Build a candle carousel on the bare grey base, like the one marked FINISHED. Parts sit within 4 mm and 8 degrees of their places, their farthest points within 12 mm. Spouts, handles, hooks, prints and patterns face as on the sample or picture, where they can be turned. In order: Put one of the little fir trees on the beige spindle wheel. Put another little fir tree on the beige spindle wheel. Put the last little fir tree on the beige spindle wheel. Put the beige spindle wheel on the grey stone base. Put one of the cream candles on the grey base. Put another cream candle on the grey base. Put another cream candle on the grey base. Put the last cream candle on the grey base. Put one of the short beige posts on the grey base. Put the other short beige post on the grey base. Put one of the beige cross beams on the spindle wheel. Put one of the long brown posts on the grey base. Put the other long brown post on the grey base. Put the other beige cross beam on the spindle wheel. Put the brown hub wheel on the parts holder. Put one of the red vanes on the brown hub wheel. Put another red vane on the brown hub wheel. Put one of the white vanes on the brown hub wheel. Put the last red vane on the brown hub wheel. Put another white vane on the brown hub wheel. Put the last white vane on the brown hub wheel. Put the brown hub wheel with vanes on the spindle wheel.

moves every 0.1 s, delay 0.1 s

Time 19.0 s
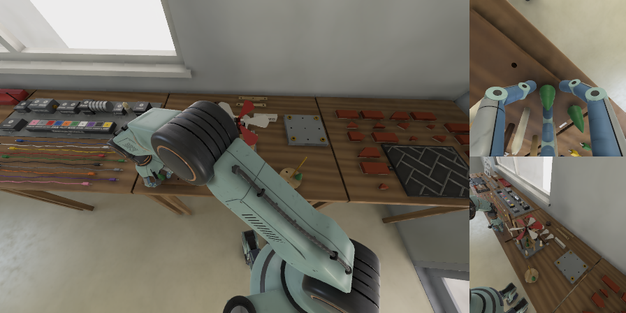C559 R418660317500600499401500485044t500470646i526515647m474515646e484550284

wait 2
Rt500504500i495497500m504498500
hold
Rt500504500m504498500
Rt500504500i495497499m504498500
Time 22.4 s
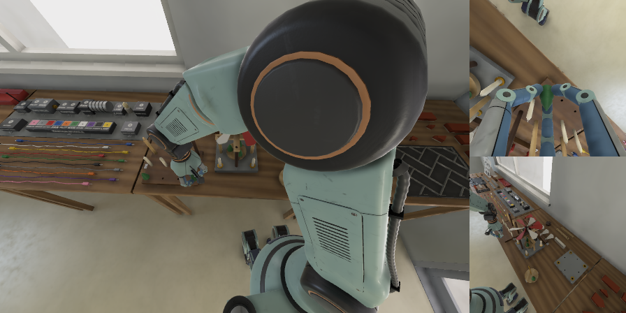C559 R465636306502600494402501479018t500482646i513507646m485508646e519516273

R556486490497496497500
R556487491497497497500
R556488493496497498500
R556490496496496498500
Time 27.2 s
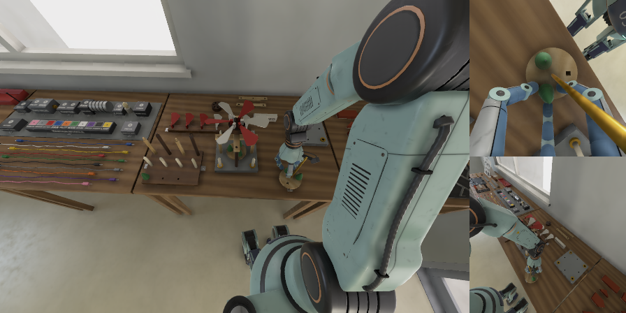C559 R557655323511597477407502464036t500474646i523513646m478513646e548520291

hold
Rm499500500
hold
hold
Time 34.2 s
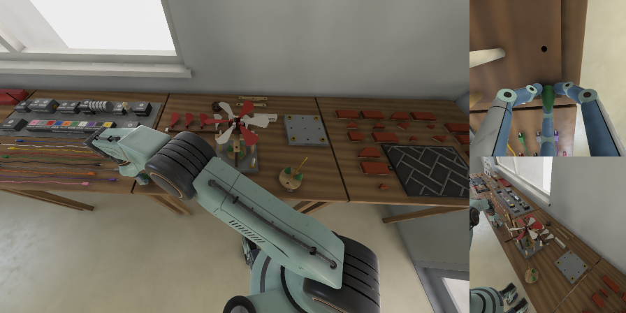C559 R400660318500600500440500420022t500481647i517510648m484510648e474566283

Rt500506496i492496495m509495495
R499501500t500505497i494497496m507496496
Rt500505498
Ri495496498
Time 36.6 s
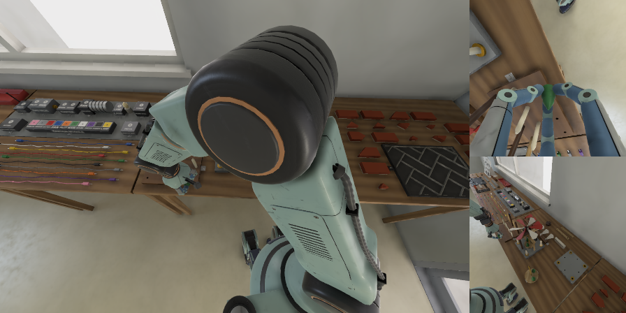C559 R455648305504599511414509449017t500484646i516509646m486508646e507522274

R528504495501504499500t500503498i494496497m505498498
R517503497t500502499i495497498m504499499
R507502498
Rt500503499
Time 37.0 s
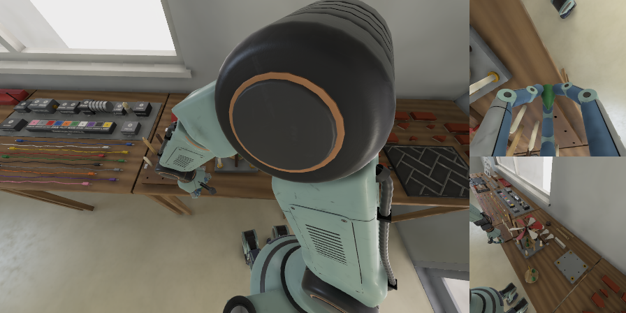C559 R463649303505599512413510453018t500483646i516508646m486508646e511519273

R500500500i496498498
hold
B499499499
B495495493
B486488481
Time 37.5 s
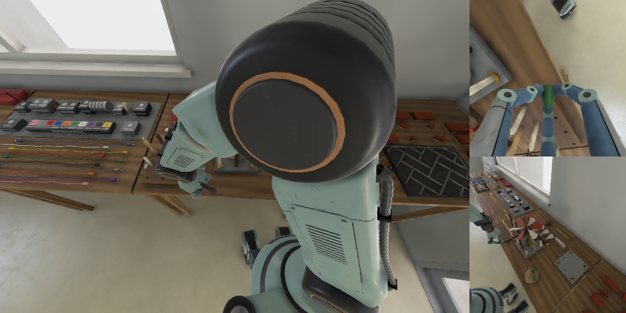C559 R463650303505599512413511453018t500483646i516509646m486509646e511519273

B477480469
B470474460
B468472457
B470474459
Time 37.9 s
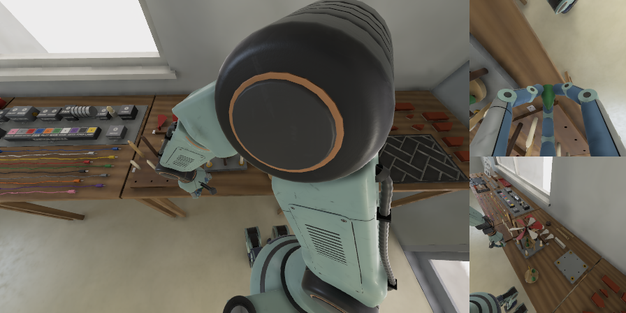C559 R463650303506599512413511453018t500483646i516509646m486509646e513519272

B475478466
Rm504497498 B483485477
hold
hold
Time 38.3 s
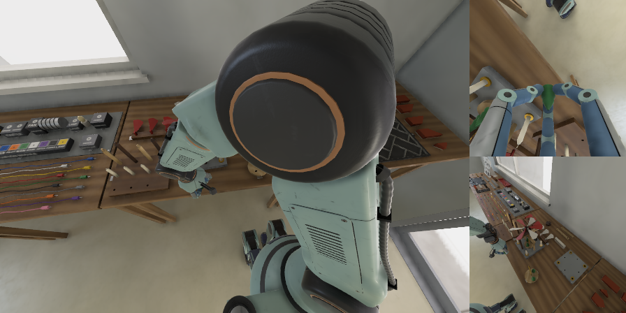C559 R463649304505599512413510453018t500483646i516509646m486508646e510519274

hold
hold
hold
hold
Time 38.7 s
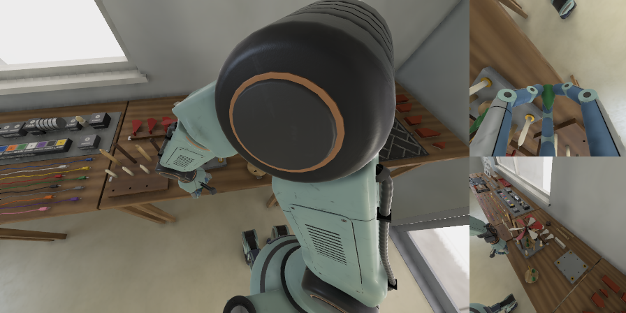C559 R463650303505599512413511453018t500483646i516509646m486508646e511519273

hold
R505499502
R513497505500501500500
R524496509501504500500
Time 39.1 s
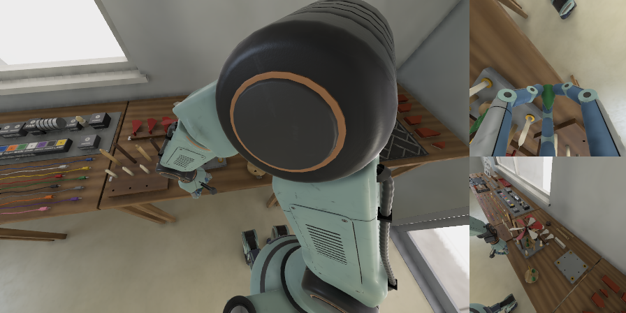C559 R465649304506599512413511453018t500483646i516509646m486508646e513518273

R535495514502506500500
R544495517503509500500
R549495518505512500500
R553496517505514500500
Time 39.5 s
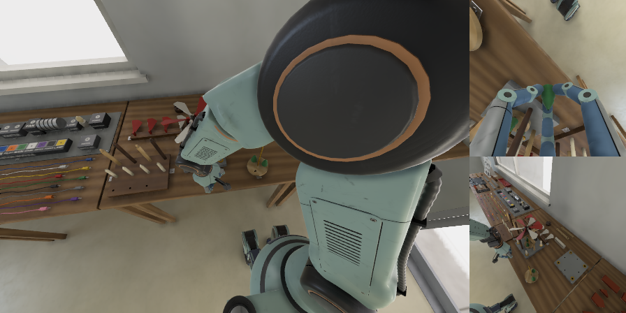C559 R481647310506599515408511463018t500483646i516509646m486508646e523514273

R553498517505514500500t500504498i495497498m506498497
R553499517506514500500t500505498i494496497m506497497
R552500516505513500500i493496497m507497497
R548500514504510500500m506497497
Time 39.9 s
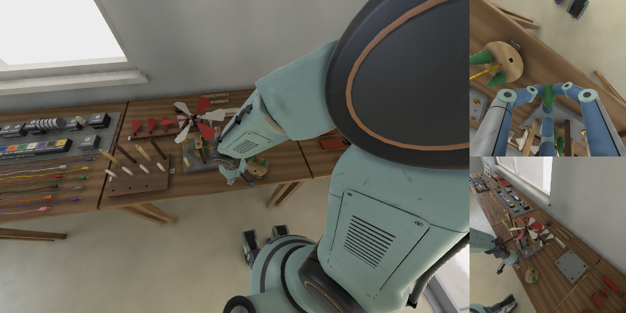C559 R504646318509597521402512484018t500484646i516509646m486508646e533511271

R541501513503508500500
R530502510502505499500
R519503506502502499500
R509506503501501499500t500504498i494497497m505498498
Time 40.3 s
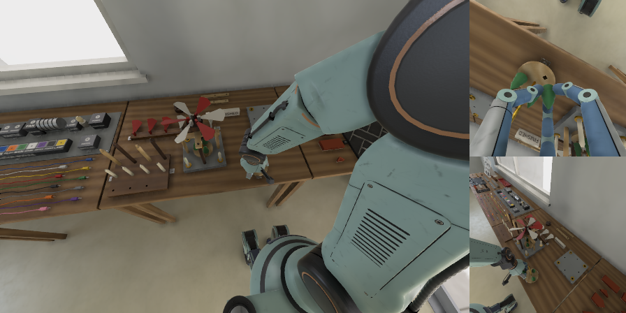C559 R519647322510597523401512494017t500484646i516509646m486508646e537510271

R503508502t500503499i495497498m503499499
R500506501500500500500
hold
hold
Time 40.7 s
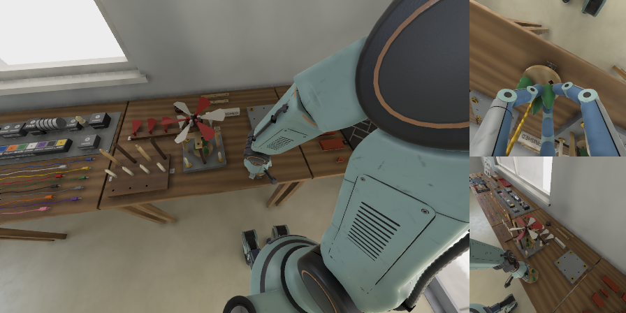C559 R522649323511597523401513494018t500484646i516509646m486508646e537511274

hold
hold
hold
R500500501
hold
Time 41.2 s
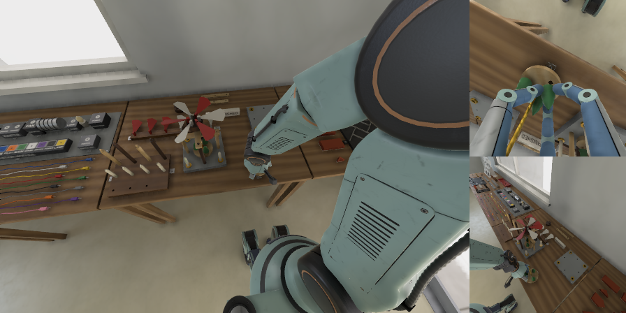C559 R521650323511597523401512494018t500484646i516509646m486508646e537511274

R499500501
hold
hold
hold
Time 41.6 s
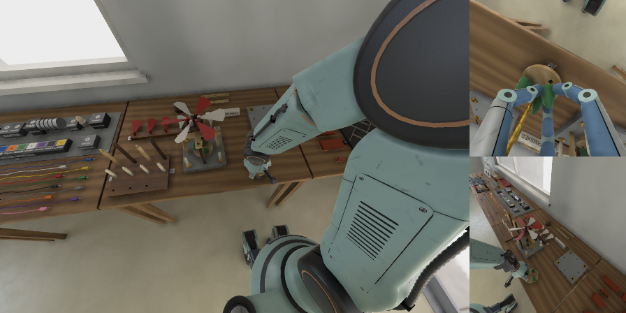C559 R521650323511597523401512494018t500484646i516509646m486508646e537511274

R501503500500501500500
R502506499
R502506500500501500500
R501505500
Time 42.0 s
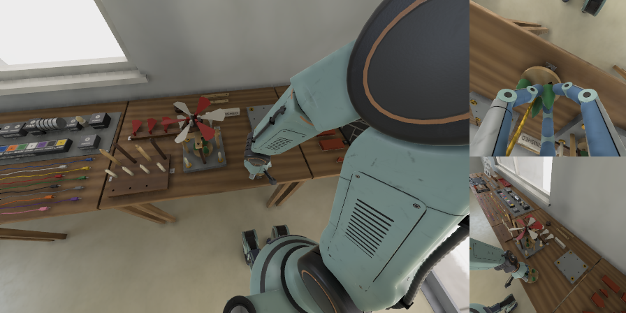C559 R522651323511597523401512496018t500484646i516509646m486508646e536512276

R500505500
R500505500
R500504501
R501503502
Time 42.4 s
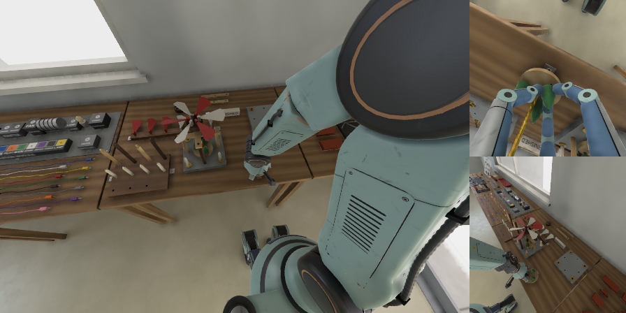C559 R522653323511597523401512496018t500484646i516509646m486508646e535513277

R502503503i494497498m505498498
R502504504t501504498i493497497m506497497
Rt501505498m507497497
hold
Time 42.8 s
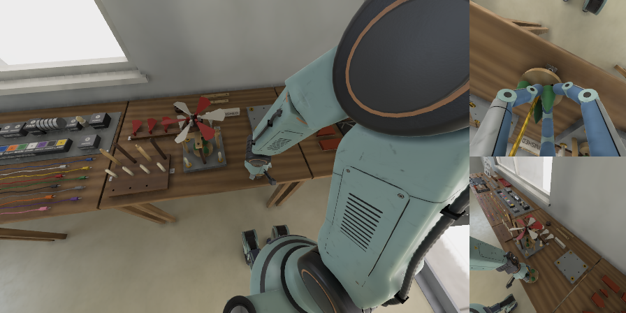C559 R522654324511597523401512496020t500483646i516509646m485508646e535513278

hold
R500498501
R500493501
R497488500i492495497
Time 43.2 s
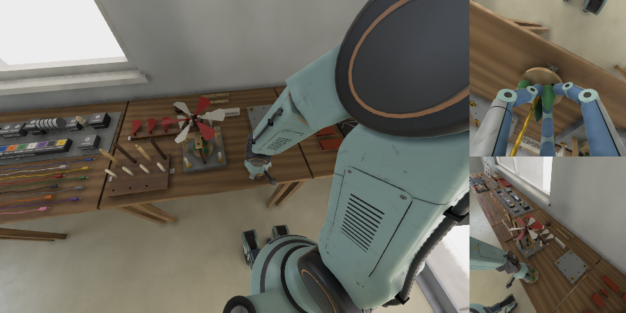C559 R522653324511597523401512496018t500484646i516509646m486508646e535513278

R493486498t501503498i493496497m505498498
R488485497t500502499i495497498m503499499
R487486497500499500500
R494488497
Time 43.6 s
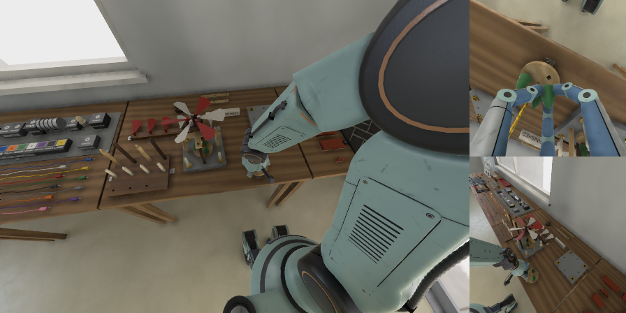C559 R519647324511597523401512496018t500483646i515509646m486508646e537511273

R503491497
R508502499
R509513501
R506516502
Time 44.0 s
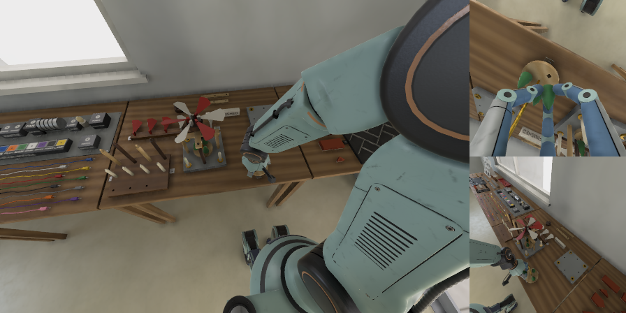C559 R520647323511597523401512495018t500483646i515509646m486509646e538510272

R502513502
R500507501
hold
R500500500
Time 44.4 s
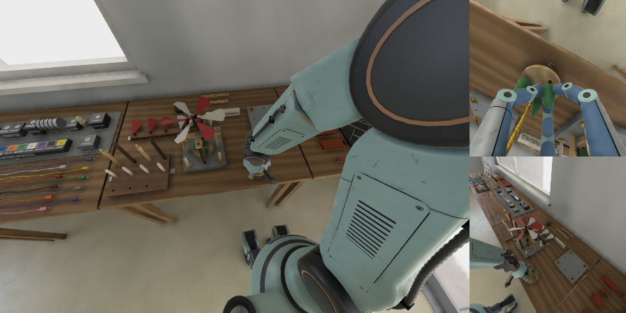C559 R521650323511597523401512495018t500483646i515509646m486509646e536512275

hold
hold
hold
hold
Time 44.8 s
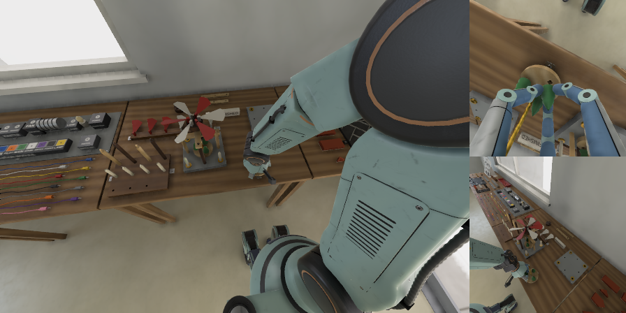C559 R521650323511597523401512495018t500483646i515509646m486509646e536512275

hold
hold
hold
hold
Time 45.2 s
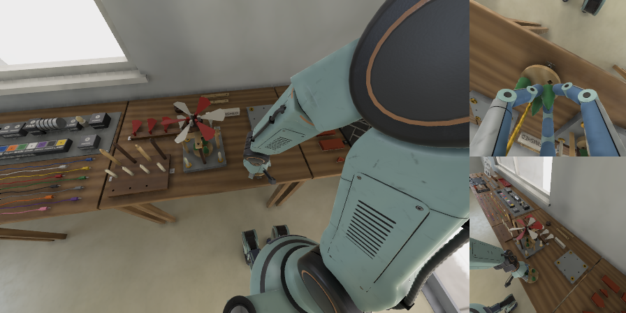C559 R521650323511597523401512495018t500483646i515509646m486509646e536512275

hold
hold
hold
hold
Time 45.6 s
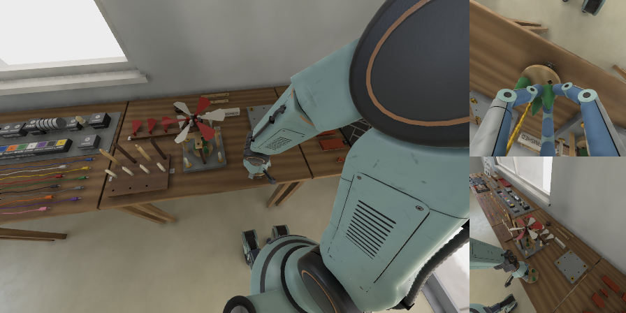C559 R521650323511597523401512495018t500483646i515509646m486509646e536512275

hold
hold
hold
hold
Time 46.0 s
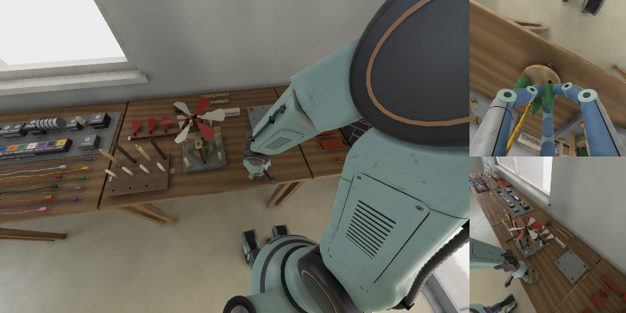C559 R521650323511597523401512495018t500483646i515509646m486509646e536512275

hold
hold
hold
R500502499500498499500
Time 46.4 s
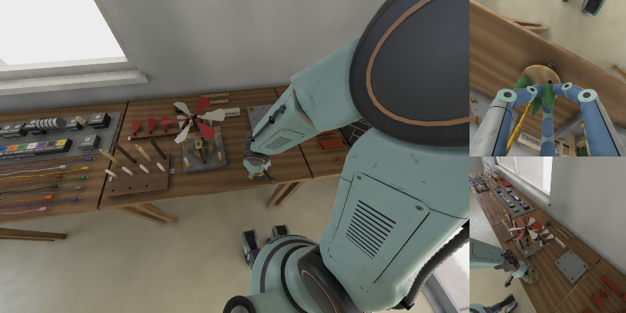C559 R521650323511597523401512495018t500483646i515509646m486509646e536512275

R500504497
R499505498500499500500i496496498
R499505500
R500505500
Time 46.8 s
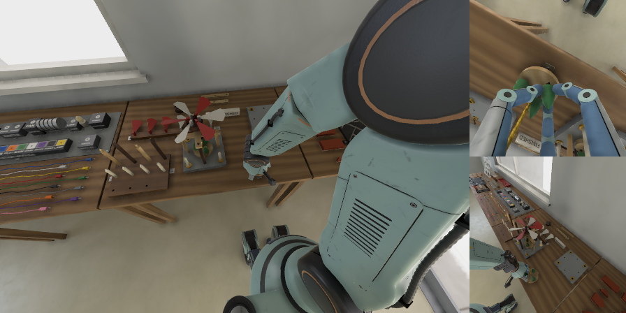C559 R521652323511597524401513493018t500483646i516508646m486509646e535512276

R501505500
R501504501i495498498m503497498
R501503502
R501503503
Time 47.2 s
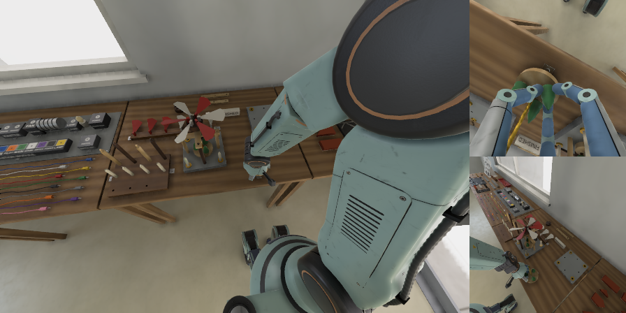C559 R521654323511597524401513493018t500483646i516508646m486508646e535513278

R501502503
R501501502
hold
Rt501504499i494497498m505498498
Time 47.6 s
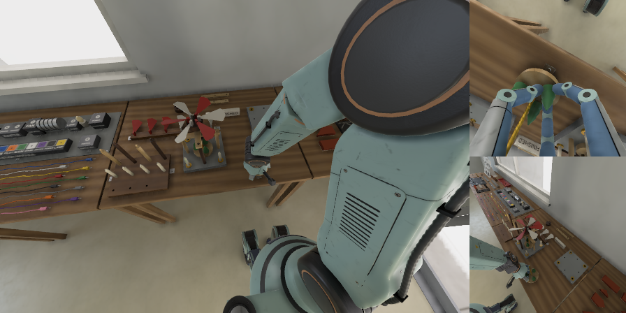C559 R521654324511597523401513493018t500483646i516508646m485508646e534514279

Rt501505498i494496497m506497497
Rt500504498i495497498m505498498
Rt500501499i498499499m501499499
Rt500498500i501501500m499500500
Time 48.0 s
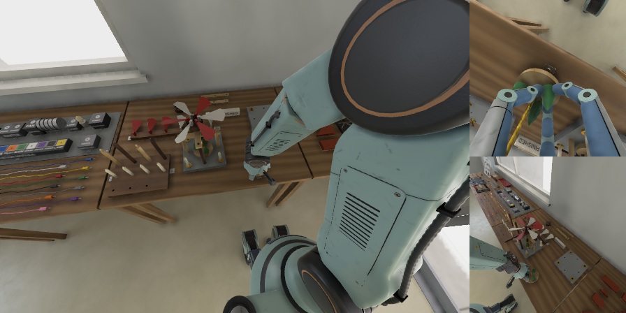C559 R521654324511597523401513493018t500484646i516508646m486508646e534514279

Rt500496500i503502500m497501500
Rt500495500i504503500m495502500
Rt500492500i507505500m492505500
Ri505503501
